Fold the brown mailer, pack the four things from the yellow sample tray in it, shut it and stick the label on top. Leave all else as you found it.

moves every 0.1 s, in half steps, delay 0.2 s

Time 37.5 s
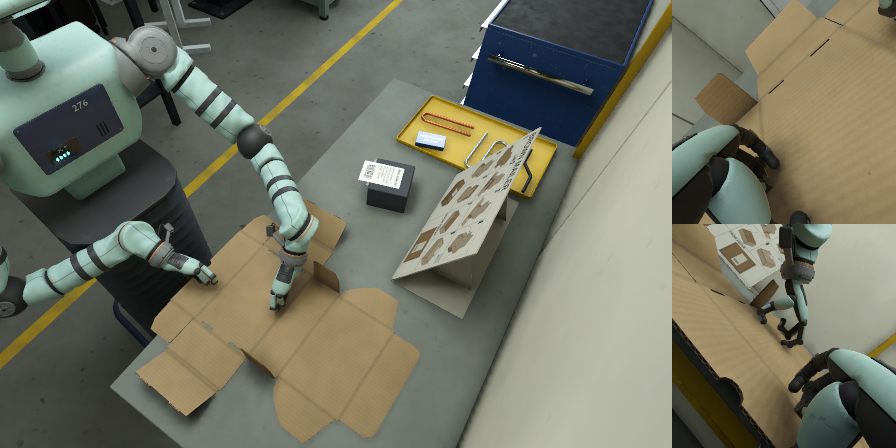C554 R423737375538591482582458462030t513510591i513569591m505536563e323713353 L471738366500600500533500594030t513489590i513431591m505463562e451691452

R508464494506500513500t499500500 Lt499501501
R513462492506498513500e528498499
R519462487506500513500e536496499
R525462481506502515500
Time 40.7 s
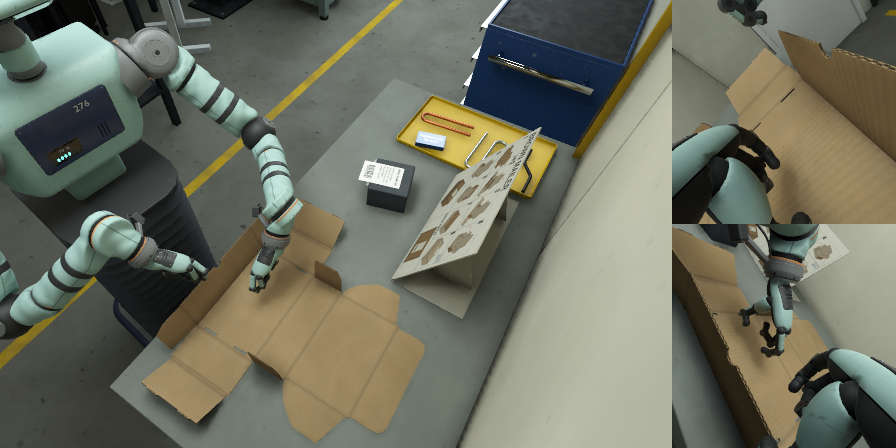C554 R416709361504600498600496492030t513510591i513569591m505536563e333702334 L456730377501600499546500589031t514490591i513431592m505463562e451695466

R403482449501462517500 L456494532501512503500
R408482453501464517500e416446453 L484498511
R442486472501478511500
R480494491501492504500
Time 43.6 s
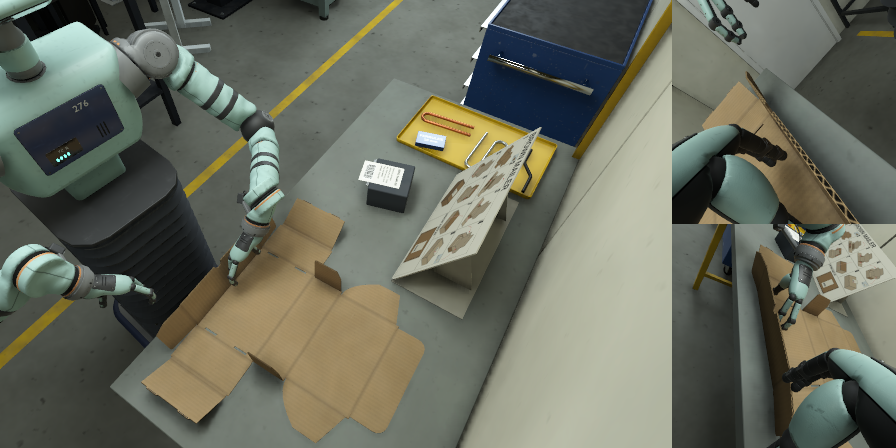C554 R394710347492600498597508525076t513494604i518582606m503584605e310692324 L448732381500600500550500586078t513508604i518420607m503414605e448697471

R504554487498496499500t500501500i500503499m500499500e491530533 L499518502t500497500i500497498
R504550487498496499500t500504501i500503499m500497500e494522525 Lt500497500i500492498
R503530492t500508500i500499500m500496499e496512513 Lm500502501
R501508498500498500500t500496499i500505498m500501499e498504506 Lt501485503i500504501m501508501
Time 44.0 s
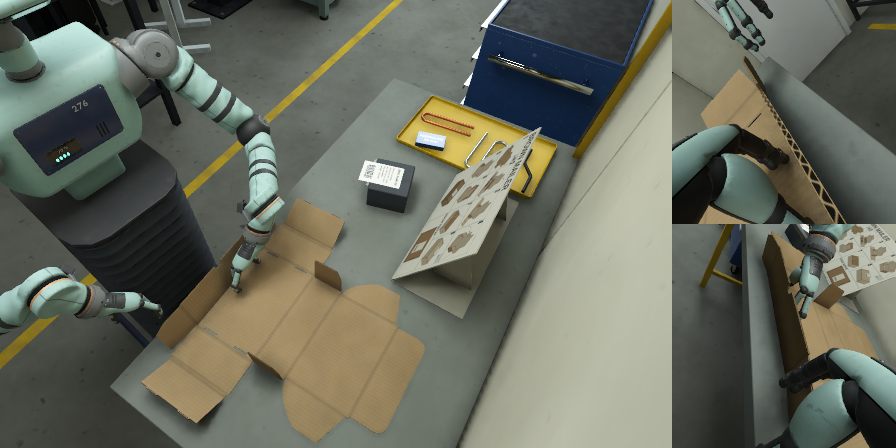C554 R394722344492600498596509528069t513500605i517580607m503583606e307698330 L448735380500600499549502587075t512505605i517420607m503416604e447699470

Rt500497499m500501500 Lt501466501i500518502m500514501
Rt500491499i500506498 Lt502457498i499526502m500517500
R506498496500502500500t500499499i500505498m500496500 Lt502456495i499525500m500517499
R539498466500512500500t500503500i500502499m500495500 Lt502464494i499520499m500508499
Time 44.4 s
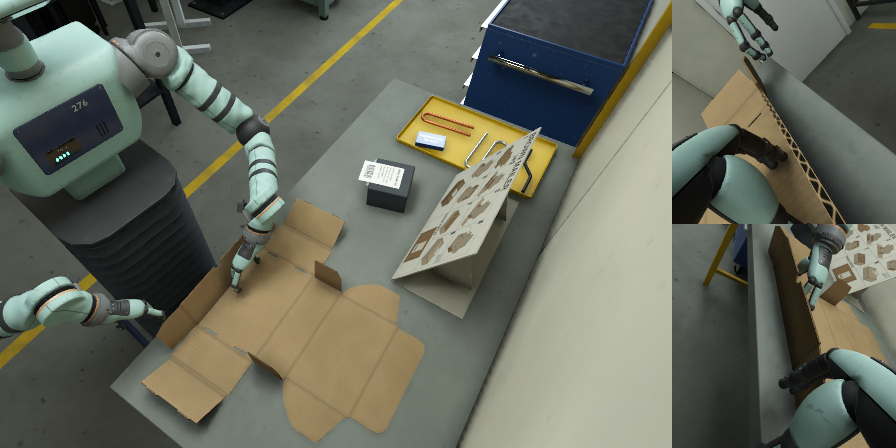C554 R394724343492600498595509529070t513499605i517580607m503583605e307698331 L448735380500600499549501587058t512496606i517425608m503426605e447698470

R570496441500524500500t500504500i501502499m500495500 Lt502482495i500513497m500500501
R583496458500530494500t500504500i501502499m500495500 Lt499522501i502499497m500500501
R583496492501534485500t500504500i501503498m500495500e558528528 Lt499530503i502494497m500494501
R567494520499536485500i500504498m500495500e542536544 Lt499537501i501487497m500490500
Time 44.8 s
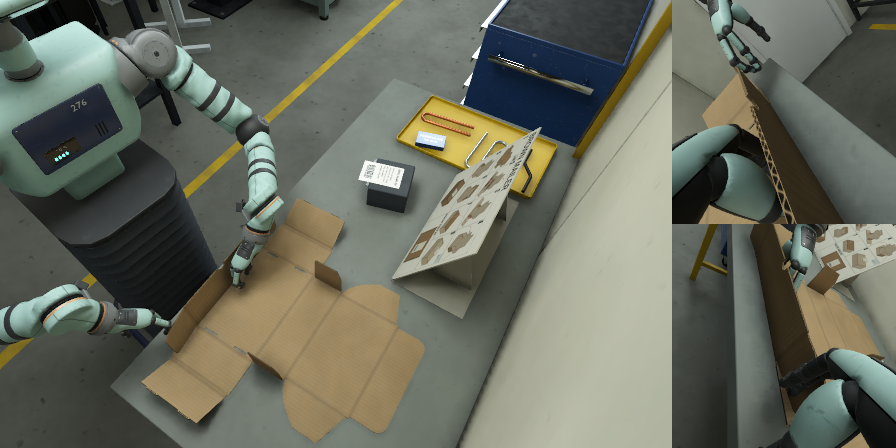C554 R404724335492600499598508517065t513501605i517579607m504577605e317698329 L447735380499600498549502587018t514464602i517434607m503433605e447698470

R534492524497522489500t500503500i500508498m500495500 Lt499538498i501482498m500486500
Rt500503500m500495500 Lt499540497i500486499m500485500
Rt500503500m500495500 Lt499536494i500496501m500492500
R502498501500500500500t500503500m500495500 Lt500522494
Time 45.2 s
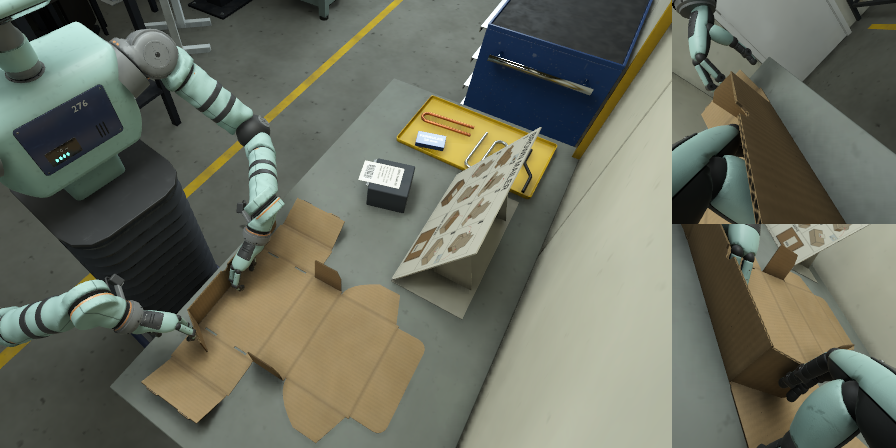C554 R415723338501600500600499498059t513505605i518582606m504570605e323703335 L447735380500600500549500587067t513499604i519417604m503422605e447698470

Rt500503500m500495500 Lt500495501i499503501
Rt500503500i500503499m500495500 Lt500486505i499502501m500497502
Rt500503500m500495500 L500498500500500500500t500484505i499503501
Rt500503500m500495500
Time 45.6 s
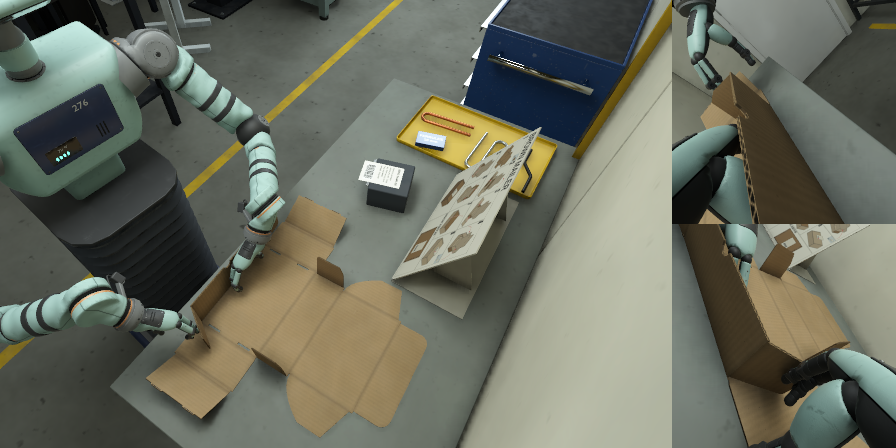C554 R416723338501600500600499498055t513508605i518584606m504565605e323703335 L448735381499600498549502587081t513515601i518417605m504419604e446699471

Rt500504500m500495500 L498500499t500493501m499498502
Rm500495500 Lt500493501m499500501
Rt500503500m500495500 Lt500493501m499501501
Rt500503500m500495500
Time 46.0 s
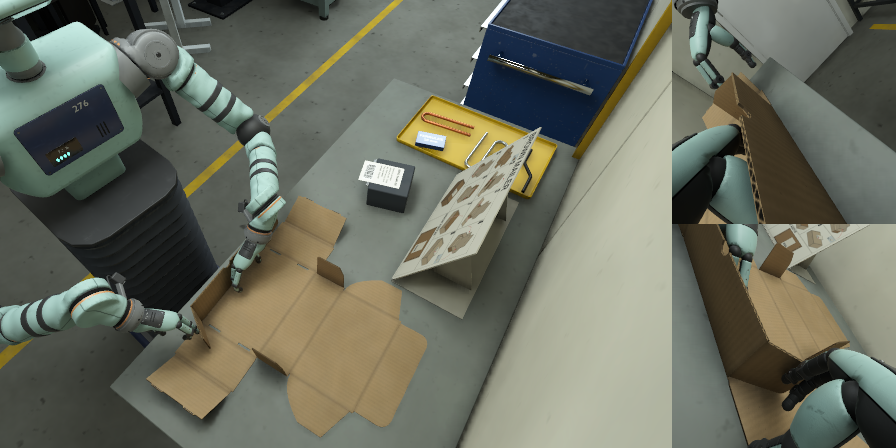C554 R416723337501600500600499498048t513511605i517585606m504559605e323703335 L448735380499600498549502587073t513504604i517420606m504417606e447699471

Rt500503500m500495500
R504498506501504498500t500504500m500495500 L497506501503500499500m500501500
R514498515499512496500m500495500 L497514503504500499500t500496500i500499500m500502500
R522498528498522493500t500504500m500495500 L497516503506500500500
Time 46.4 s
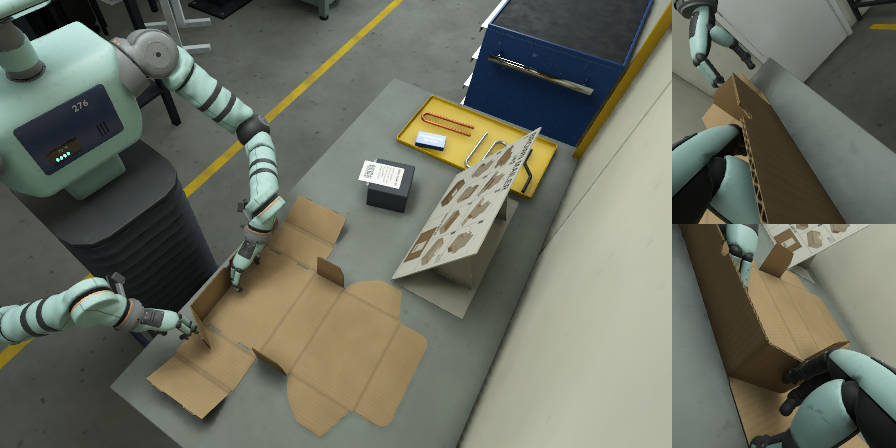C554 R416723338501600500600499498042t513514605i517584606m504553605e323703335 L448735380499600498549502587071t513502605i517420606m503418606e447698471

R524498542499530491500t500504500
R525498544499534489500t500504500 L498516506
R522498541499536491500t500504500 Lm501502501
R522498537498536493500t500504500 Lt501496501i501500499
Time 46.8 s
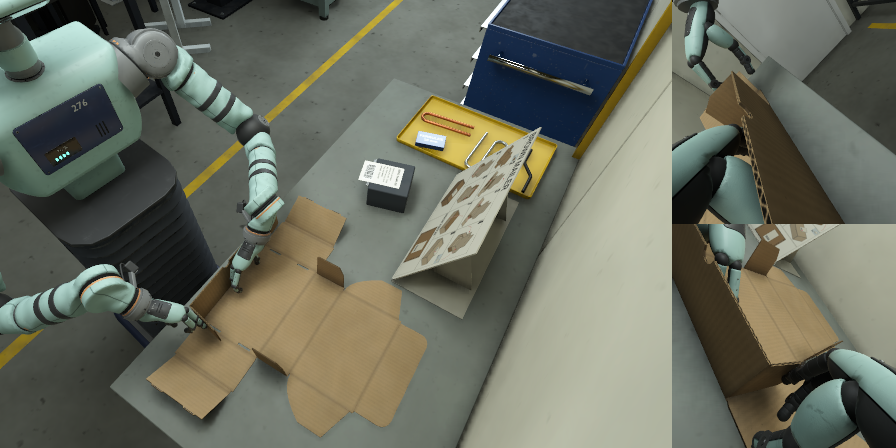C554 R420724344506600499598494480035t513518605i517584606m504548605e327709345 L448735380499600499549501587071t512502604i517419606m503418605e447698470

R520498534497536497500t500505500 Lt502496501m501503501
R519498532498530499500t500505500e534510543
R516496527500520500500t500504500e528500518 L499516504503502499500m502503502
R513496523500510500500t500501500i501501500m500499500e522496505
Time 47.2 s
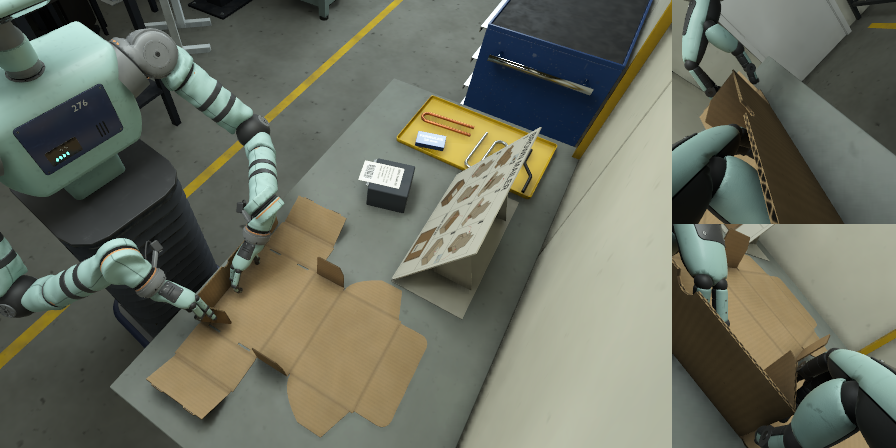C554 R425724352509599496588490454031t513523605i517585605m504547605e334713357 L447735380500600499548501587071t512502604i518420605m502418604e447698470

R511496523t501507498i500497501m500497499e515496499 Lt502496501m502503502
R508498520t502513496i500492502m500494498e511496493 Lm502503502
R505498516t502516494i500490502m500493496e507496492
R501496515e503496491
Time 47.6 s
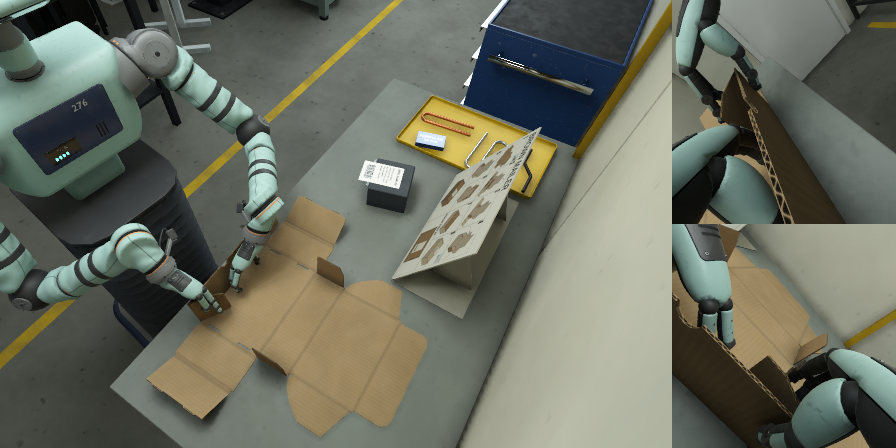C554 R428723357509599495585490448027t512526604i518583606m503547606e337712357 L448735380500600499549501587071t513502604i518419605m503419605e447698470

R498496512t502510497i500495501m500494497e504496489
R498496512t503507498m501492497e504496489 Lt501495501m502503503
R500494513e504496489
R500494513e503496492
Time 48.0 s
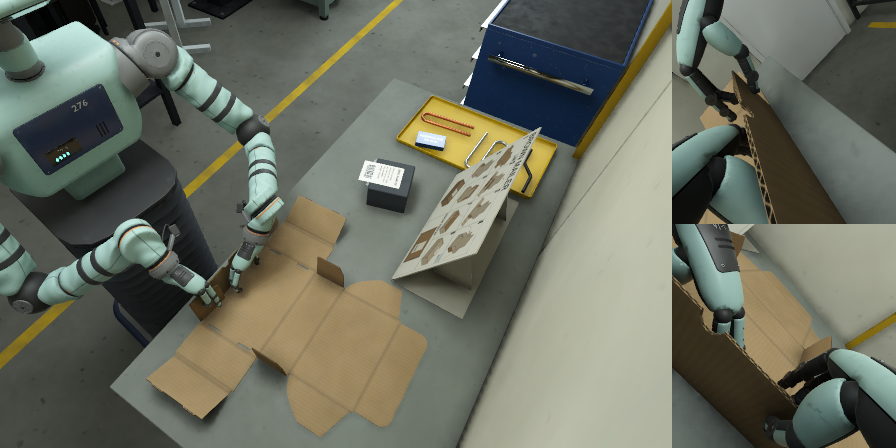C554 R428724358509599495585490448017t512532602i518576608m503547605e338711355 L448735380500600499549501587071t513503604i518419605m503419605e447698470

R499496510i500499500m501491496
R499496510 Lt501495501
R499496510m500491495
R501496511t504508497
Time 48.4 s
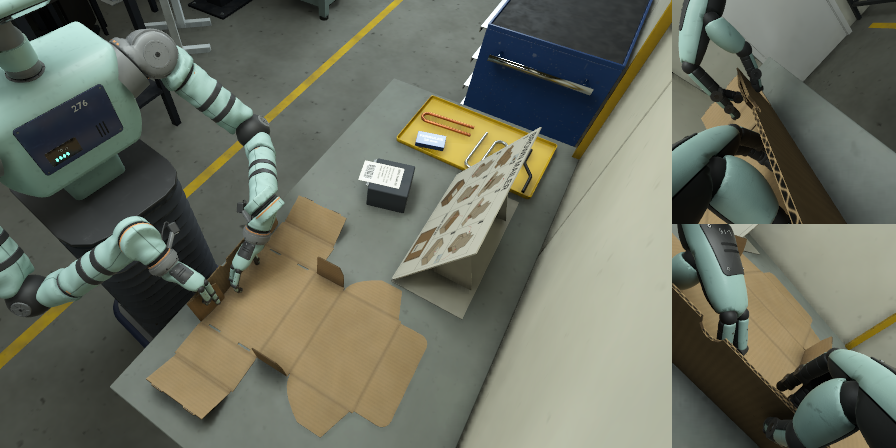C554 R427723359509599494585489448017t511531603i518574608m504547606e338711354 L448735380500600498549502587070t513502605i518419605m504419606e447698470

Rt504509497i500499500m500491495 Lt501494500m501503501
hold
Lm501502501
hold
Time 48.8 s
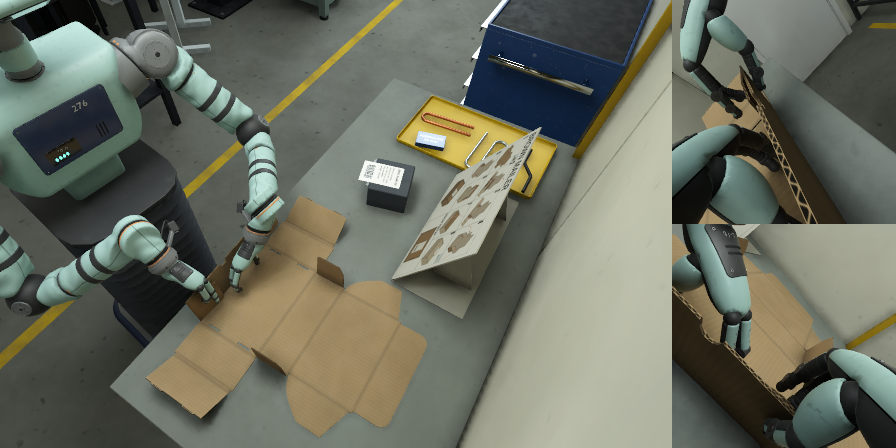C554 R427723360509599494585489448017t512530603i518573608m504546605e338711354 L448735380500600498549502587071t513503604i518419605m504420605e447698470

R499496504500502500500 L497516503
R494496500500504500500 L494516498506504500500t500494501
R491496495500504500500 L492516493504506499500
R490496492500506500500 L490516491504506499500m501500502
R490496491 L490516491504506499500t499493501m501497502
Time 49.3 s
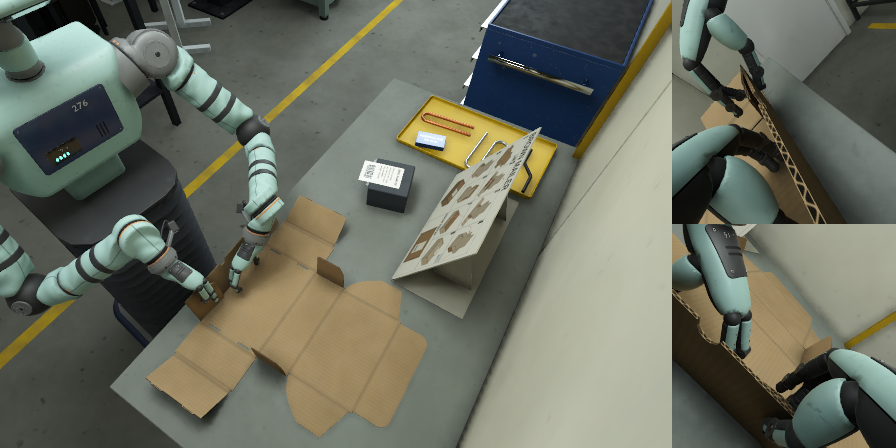C554 R426723360509599494584489447017t513530603i518572608m504546605e337711355 L447735379500600499550501587069t514502604i518419605m504422605e447698469

Lm501495502
Lm500493502
Lt498493501m500491502
Lm500490502
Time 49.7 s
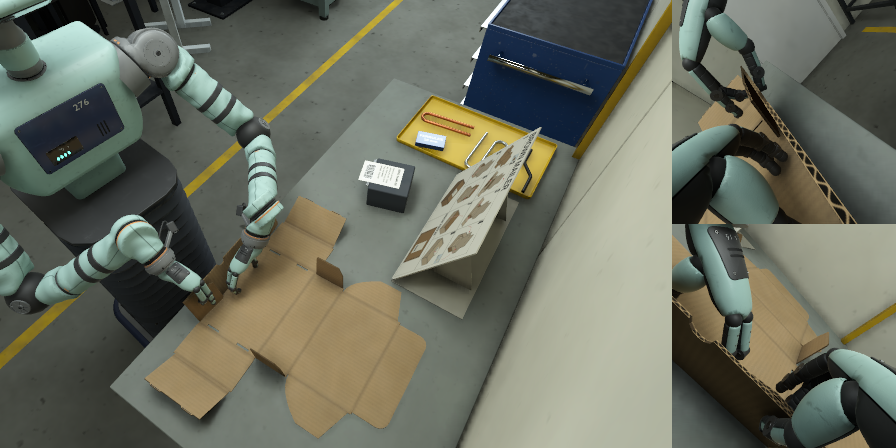C554 R425723359509599494583489445017t515530603i518572608m504546605e336711355 L446735378500600499552501585067t514502604i518419605m504425605e447698467

R499476497t500505499m500495498e512494489 Lt498496501i499498500m500486501
R497442497t501500500m500499500e528488484 Lt498497501m499485501
R502430501502486501500t500499500i500501500m500501500e533480471 Lt497498501m499483501
R511448504501460504500t500499500i500502500m500502500e523470449 Lm499482500
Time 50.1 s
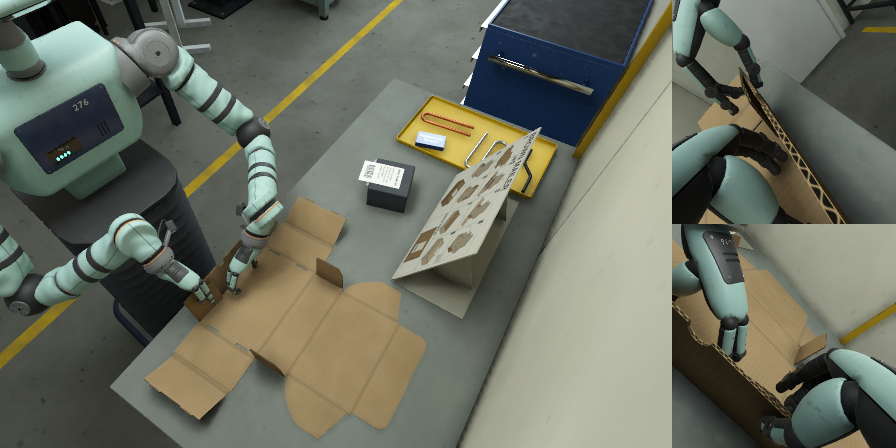C554 R425716359509599494584489446018t515529604i518572608m504546605e339710353 L446735378500600499552501585068t514501605i517417605m504425605e447698467

R519470506500434506500t499493500i500506499m500507500 L496492499t497499500m499480500
R525488508500416506500t499482501i500510498m500515500 L496450499t497501500m500479499
R527494509500406506500t498476501i500511497m500525500 L498408499t500503499m500496499
R523494512500404506500t499475501i500511497m500528500 L498392506503500499500t501504499m500508500e542456495
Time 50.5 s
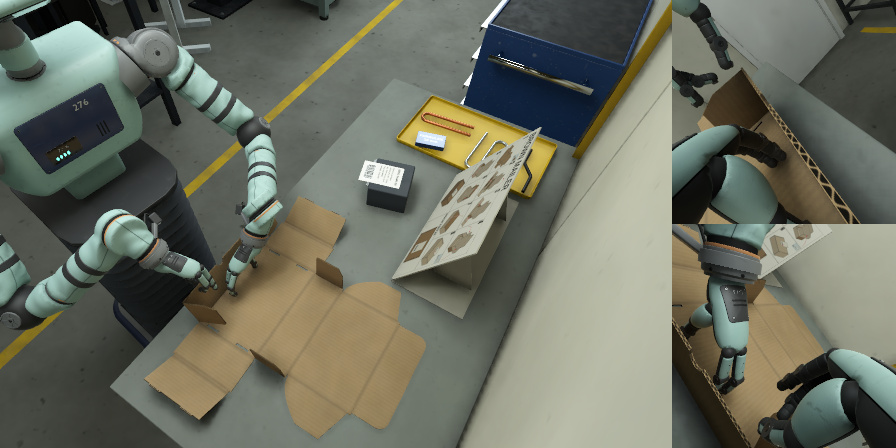C554 R430711361506600497600494496035t514520604i517578607m504555605e342702339 L446728377500600500553500585077t511501606i517417605m503405605e449696467

R523494514500404506500i500508498e535450459 L496410530503490499500t502503499m500511500
R523500518502404507500i502507498e551456481 L494434561502474501500m500504498
R523512520502410507500i504505499m500504500e558464496 L499458590504462501500m498498498
R522524518500422506500i504503499e558474511 L502476608504454501500m498496498
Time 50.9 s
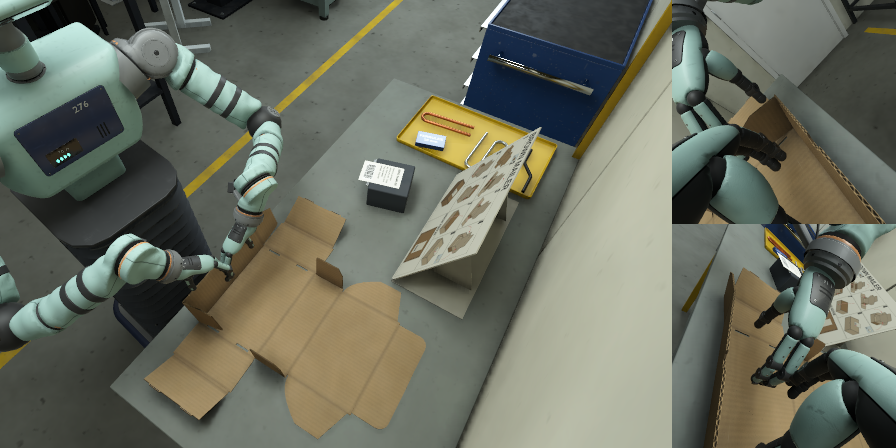C554 R435710363503600500578498562072t513499605i515589604m504580605e350690329 L446712387501600502541497591073t512504605i517417605m505419606e456689473

R516544509499448504500i503501500 L500486616506452502500m499498500
R505574504499476502500i501500500 L497488617506452500500
R498586499 L496490614506454500500e463468618
R494574498 L496490613506454500500e452464613
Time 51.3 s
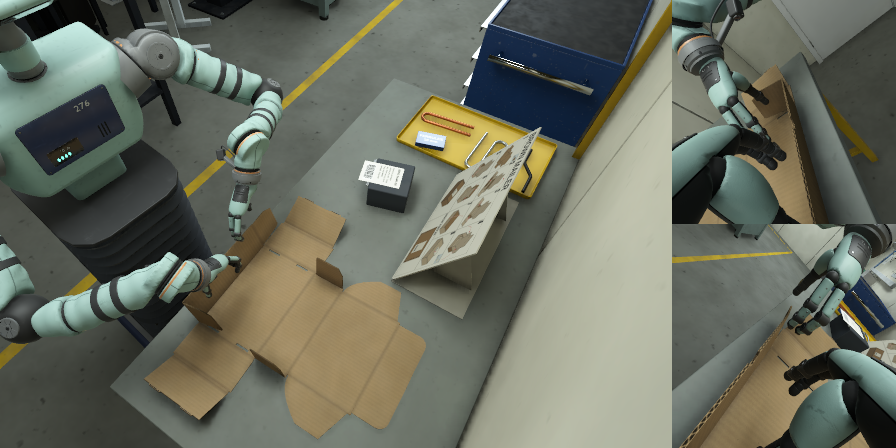C554 R439721365500600500555500584074t513499605i518589604m504580606e357689332 L447710409500600505511495599075t513504605i517417605m503416605e453684499

R496558499 L496508594506462500500
R498546499t499499500 L497536560506476500500
R498532499 L499558529504486499500
R499514497 L499572510
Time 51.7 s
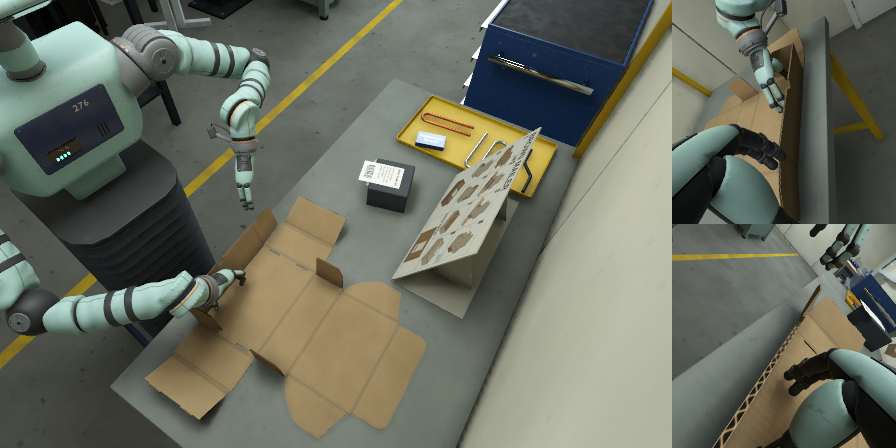C554 R438735365500600500555500584074t513498605i518589604m504580605e356694337 L447713428498600508484492598075t513504605i517417605m503416605e442680519

R497514497i500492501 L497560501e462538500
L498528499
Ri500494501
Rt500507501i500497502m500499501
